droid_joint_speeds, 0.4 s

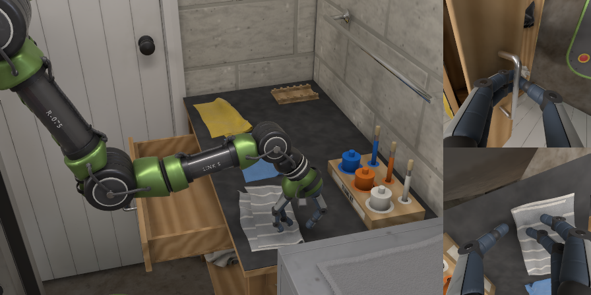R joints 0 15 85 -11 -63 -164, 628 -239 850, -1 0 -100, -97 25 1, 40, tips 0 -23 145, 12 46 146, -12 22 147. L joints -61 -39 108 -2 -69 61, 226 133 715, 66 0 -75, -75 0 -66, 0, tips 0 3 143, 12 -3 145, -12 -3 144. Torso joints 658. Base. Camera 277 -1118 1649, 17 83 -53, 97 -22 -5

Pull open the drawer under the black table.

[0.00, 0.00, 0.00, 0.00, 0.00, 0.00, 0.68, 0.000, 0.000, 0.000, 0.000, 0.000, 0.000, 0.000, 0.000, 0.000, -0.24, -0.02, 0.01, 0.00, 0.01, 0.24, 1.00, 0.000, 0.000, 0.000, 0.000, 0.000, 0.000, 0.000, 0.000, 0.000, 0.000, 0.000, 0.000, 0.000]
